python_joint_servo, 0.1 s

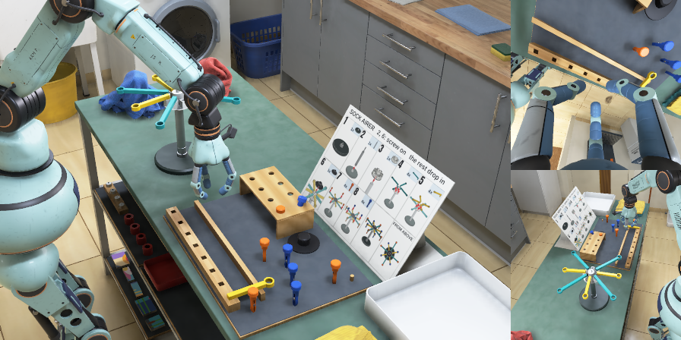R joints 47 28 97 2 49 45, 354 -385 204, 0 -5 -100, -5 -100 5, 36, tips 0 -26 147, 22 13 147, -23 13 147. Torso joints 315. Base. Camera -159 -1608 1158, 38 73 -56, 89 -46 0
arm.servo_j([0.813, 0.494, 1.701, 0.039, 0.856, 0.788])
arm.gripper.move(0.036)
arm.move_thumb(0.000, -0.026, 0.147)
arm.move_index(0.022, 0.013, 0.147)
arm.move_middle(-0.023, 0.013, 0.147)
torso.move(0.315)
base.move(0.000, 0.000, 0.000)

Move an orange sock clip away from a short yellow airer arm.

arm.servo_j([0.888, 0.604, 1.569, 0.050, 0.853, 0.742])
arm.move_thumb(0.000, -0.027, 0.147)
